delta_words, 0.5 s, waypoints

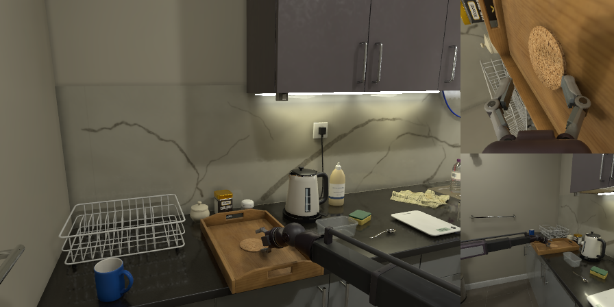R 103 532 1018, -46 49 74, 25 87 -42, 56. Camera 582, 0 20 98, 100 1 0

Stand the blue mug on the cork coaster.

R up 120 tipaway 0
